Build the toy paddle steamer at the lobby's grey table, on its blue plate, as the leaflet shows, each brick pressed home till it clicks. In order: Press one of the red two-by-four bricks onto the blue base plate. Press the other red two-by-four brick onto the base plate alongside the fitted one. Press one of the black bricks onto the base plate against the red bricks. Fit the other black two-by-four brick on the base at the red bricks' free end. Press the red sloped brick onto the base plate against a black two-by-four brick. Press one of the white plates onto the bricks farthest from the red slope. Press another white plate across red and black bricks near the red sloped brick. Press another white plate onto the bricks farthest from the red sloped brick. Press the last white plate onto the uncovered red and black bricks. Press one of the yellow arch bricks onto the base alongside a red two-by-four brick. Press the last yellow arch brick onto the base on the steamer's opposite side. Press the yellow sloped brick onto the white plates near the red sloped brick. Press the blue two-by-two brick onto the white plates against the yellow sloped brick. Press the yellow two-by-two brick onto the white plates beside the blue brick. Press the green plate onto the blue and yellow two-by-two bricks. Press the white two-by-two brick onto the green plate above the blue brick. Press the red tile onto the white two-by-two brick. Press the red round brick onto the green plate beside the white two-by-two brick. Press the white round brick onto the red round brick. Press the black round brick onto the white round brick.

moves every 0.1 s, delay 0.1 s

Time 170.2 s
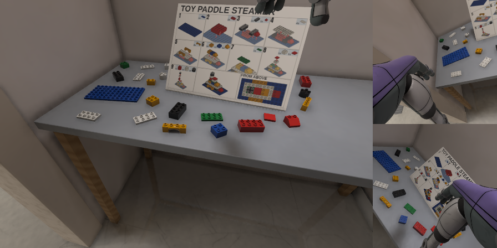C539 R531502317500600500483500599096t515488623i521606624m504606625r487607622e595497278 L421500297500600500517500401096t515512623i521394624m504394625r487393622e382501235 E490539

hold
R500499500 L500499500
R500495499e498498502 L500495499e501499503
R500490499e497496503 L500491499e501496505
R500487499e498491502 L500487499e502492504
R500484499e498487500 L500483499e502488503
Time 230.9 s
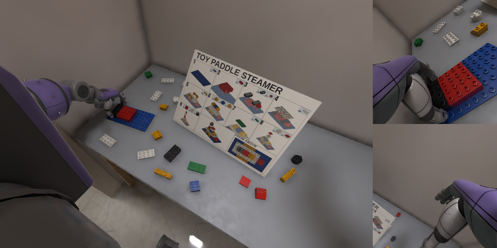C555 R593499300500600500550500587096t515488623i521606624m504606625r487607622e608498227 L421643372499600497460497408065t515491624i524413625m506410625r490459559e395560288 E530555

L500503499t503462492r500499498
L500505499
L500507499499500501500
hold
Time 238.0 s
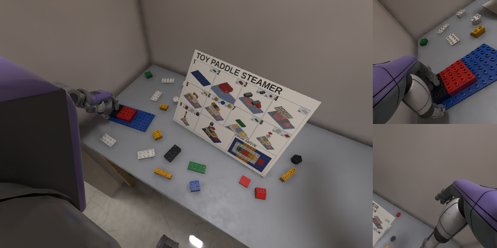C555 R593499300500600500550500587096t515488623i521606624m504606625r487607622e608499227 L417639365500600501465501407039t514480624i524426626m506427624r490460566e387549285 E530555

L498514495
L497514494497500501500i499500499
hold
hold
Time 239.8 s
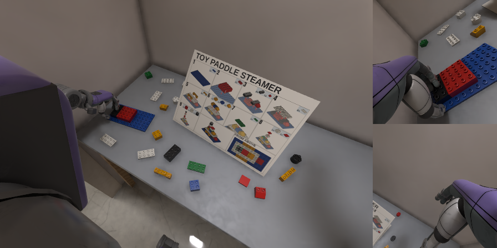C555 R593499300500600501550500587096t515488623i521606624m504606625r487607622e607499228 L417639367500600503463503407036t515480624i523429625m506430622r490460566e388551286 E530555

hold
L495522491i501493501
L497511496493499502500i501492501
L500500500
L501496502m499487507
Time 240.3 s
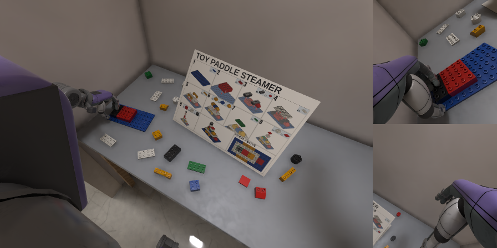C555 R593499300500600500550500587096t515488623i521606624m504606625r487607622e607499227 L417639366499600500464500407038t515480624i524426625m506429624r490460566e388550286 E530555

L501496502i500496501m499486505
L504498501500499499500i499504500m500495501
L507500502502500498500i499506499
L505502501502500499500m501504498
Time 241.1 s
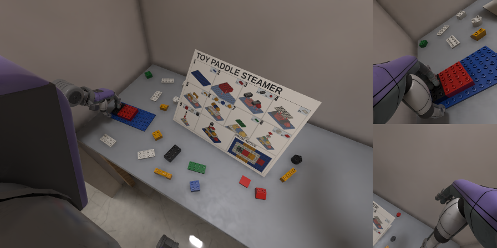C555 R593499300500600500550500587096t515488623i521606624m504606625r487607622e608498227 L420638367500600500465500406040t515480624i524426625m506424627r490460566e388550285 E530555

L499506498499500500500
L499508498
L498510497499500501500
L498512496498500501500m500500501
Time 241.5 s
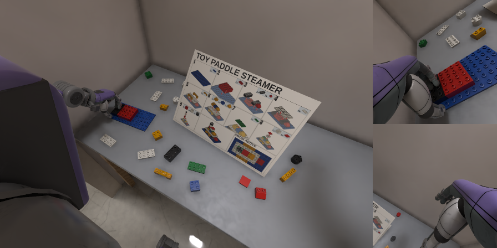C555 R593499300500600500550500587096t515488623i521606624m504606625r487607622e608499227 L420639367500600501464501407039t515480624i523427625m506426624r490460566e389552286 E530555

L497515495497500501500i500499501m500500502
L497515494
Li500497501
Li501496501m500498503
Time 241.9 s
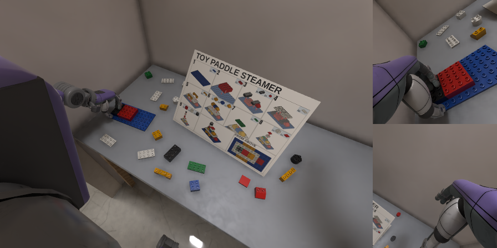C555 R593499300500600500550500587096t515488623i521606624m504606625r487607622e607499227 L420640368500600502464502407037t515480624i523429625m506428624r490460566e389553286 E530555

hold
L497513494i501495501
L498508497i500494502m499497504
L500502500
L500502501i500494501
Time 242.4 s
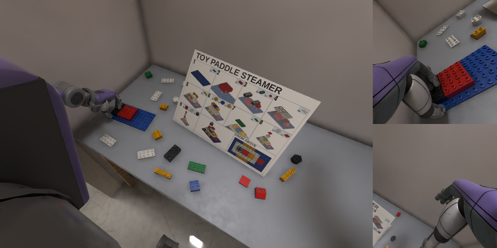C555 R593499300500600500550500587096t515488623i521606624m504606625r487607622e607499227 L420639368500600502464501407037t515480624i524428625m506427624r490460566e389552286 E530555

Lm500496502
Li501495500
hold
L500503499t500502500i501493500m500495501
L500498499t500508500i501487499m500489500
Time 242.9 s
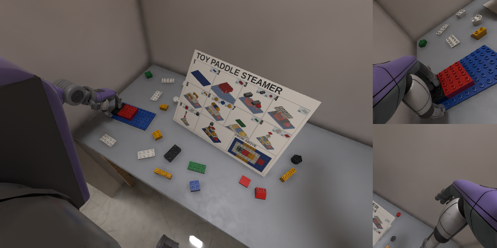C555 R593499300500600500550500587096t515488623i521606624m504606625r487607622e608499227 L420639368499600500464500407039t515480624i524426626m506426626r490460566e389552287 E530555

L500493499t500513501i500480499m500482500
L500491500t500517500i500476497m500478498
L500490500t500514500i499488499m500488498
L500489499i500498501m500496499
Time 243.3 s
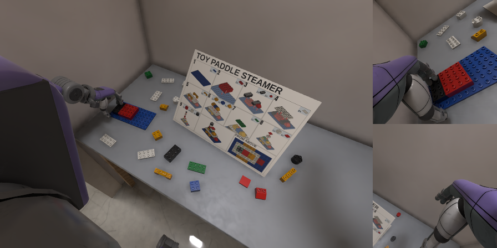C555 R593499300500600500550500587096t515488623i521606624m504606625r487607622e608498227 L420637368499600499464499407064t515490625i524410625m506412627r490460566e388549287 E530555

L500489499i500505502m500502500
L500493500i500504501
hold
L500500500
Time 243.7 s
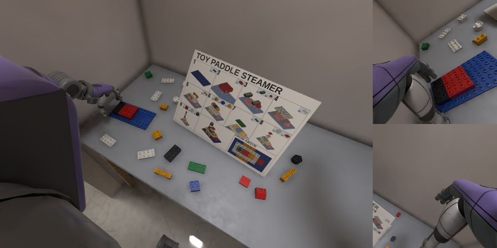C555 R593499300500600500550500587096t515488623i521606624m504606625r487607622e608498227 L420632368499600499464499407081t514501624i524405626m506405625r490460566e387545287 E530555

hold
hold
Le500513492
Le502527484
Le505534481
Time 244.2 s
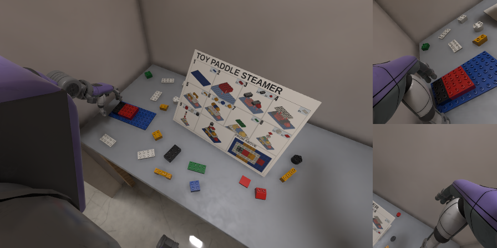C555 R593499300500600500550500587096t515488623i521606624m504606625r487607622e608498227 L420632367499600498464498407081t514501624i524405625m506405625r490460566e387546286 E530555

Le509537481
Le512537483
L500500501e516537485
Le520535488
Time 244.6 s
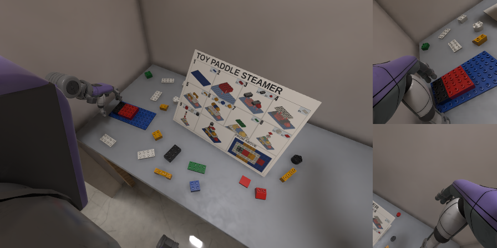C555 R593499300500600500550500587096t515488623i521606624m504606625r487607622e608498227 L420632367499600498464498407081t514501624i524405625m506405625r490460566e391561278 E530555

Le523534490
Le522529493
L500501499
hold
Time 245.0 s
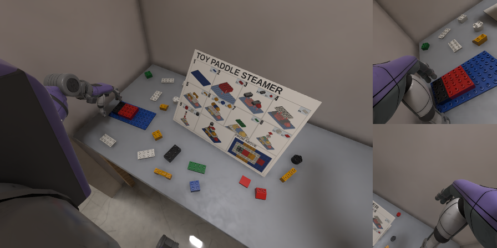C555 R593499300500600500550500587096t515488623i521606624m504606625r487607622e608498227 L420632367500600498464498407081t514501624i524405625m506405625r490460566e400576274 E530555

hold
hold
hold
L508501494
L517501487500502501500
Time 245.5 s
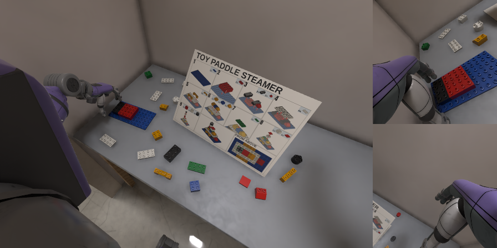C555 R593499300500600500550500587096t515488623i521606624m504606625r487607622e608498227 L420632367499600499464498407081t514501624i524405625m506405625r490460566e400576273 E530555

L527502480500503501500e504509485
L535502475500504500500e506511482
L542502470500506499500e506510480
L546502467500508499500e507510480
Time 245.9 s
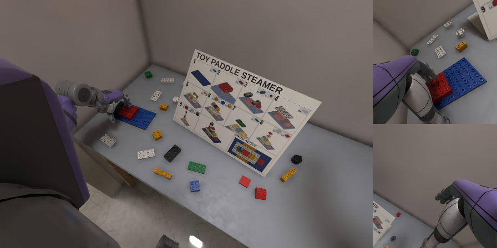C555 R593499300500600500550500587096t515488623i521606624m504606625r487607622e608498227 L431632359498600499461498408081t514501624i524405625m506405625r490460566e402580267 E530555

L549503464500508500500
L548503465500508500500
L548502466500509499500
L547503466500509499500
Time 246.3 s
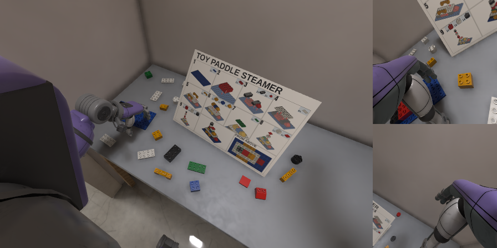C555 R593499300500600500550500587096t515488623i521606624m504606625r487607622e608499227 L454634343498600500449499414081t514501624i524405625m506405625r490460566e405585258 E530555

L547503465500508499500
L546502466500507499500
L541502470500506499500
L535502476499505500500
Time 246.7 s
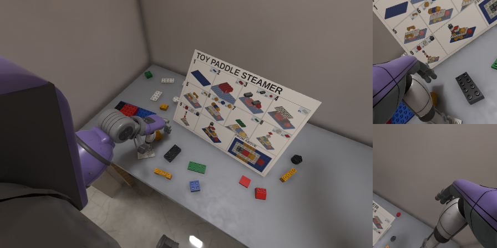C555 R593499300500600500550500587096t515488623i521606624m504606625r487607622e608498227 L474635328499600500439500421081t514501624i524405625m506405625r490460566e411589252 E530555

L526501482499503500500
L517501488500502499500
L508501494
hold
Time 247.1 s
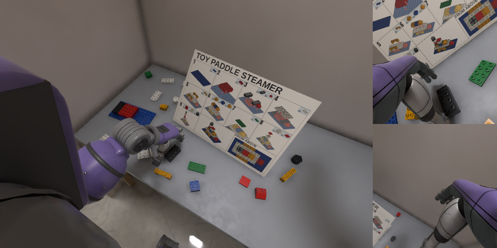C555 R593499300500600500550500587096t515488623i521606624m504606625r487607622e608498227 L484635321500600500436500423081t514501624i524405625m506405625r490460566e417592249 E530555

L500500500
hold
L500502500t501497500i500503500m500503500
L500513500t501495500i500505500m500505500
L500523499i500505500m500505500
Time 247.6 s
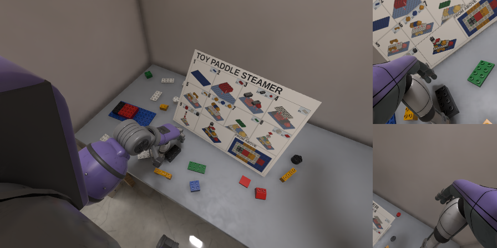C555 R593499300500600500550500587096t515488623i521606624m504606625r487607622e608499227 L484636321500600500436500423078t515499624i524407625m506406625r490460566e417593249 E530555

L500521499t500495500i500505500m500505500
L500513500t500495500i500505500m500505500
L500505500t500495500i500505500m500505500
Lt500496500i500505500m500505500
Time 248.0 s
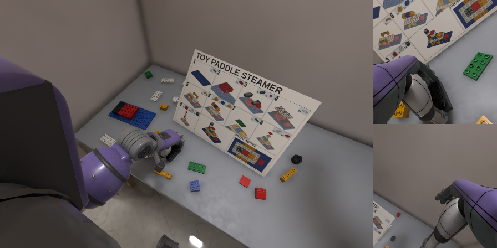C555 R593499300500600500550500587096t515488623i521606624m504606625r487607622e608499227 L484644321500600500436500423065t515493624i524413625m506413625r490460566e418593247 E530555

L500500500t500496500i500505500m500505500
Lt500501500i500501500m500505500
Lt500493500i500503500m500503499r500500499
Lt501478498i499509499m500508498r500500497
Lt502464493i499516498m500514496
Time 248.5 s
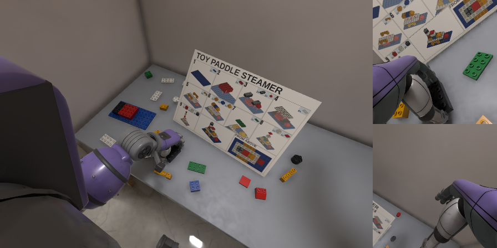C555 R593499300500600500550500587096t515488623i521606624m504606625r487607622e608499227 L484644321500600500436500423061t515493624i524417625m506417625r490460566e418593247 E530555

Lt502463492i499518498m500516496r500500497
Lt503462491i498520497m500519496r500500497
Li498520497
Lr500500497
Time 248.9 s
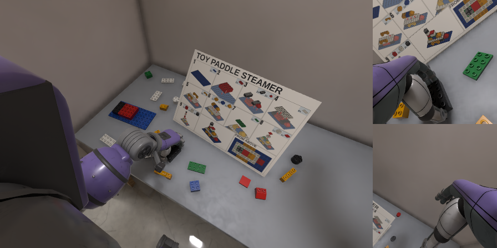C555 R593499300500600500550500587096t515488623i521606624m504606625r487607622e608499227 L484644321500600500436500423057t515489624i524417625m506417625r490459562e418593247 E530555

Lr500500497
L500499500
L499491501r500499497e501501500
L496482504500499500500e499500503
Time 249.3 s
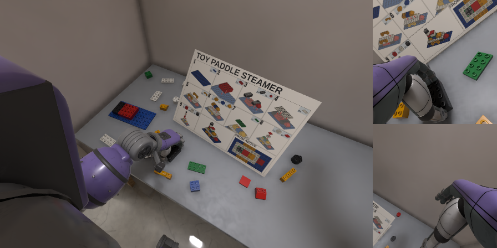C555 R593499300500600500550500587096t515488623i521606624m504606625r487607622e608499227 L484644321500600500436500423057t515489624i524417625m506417625r490459559e418593247 E530555

L487478515500497500500e493497511
L476479527500496500500r500499499e489494518
L467485536500494500500e487492521
L462490540500492500500
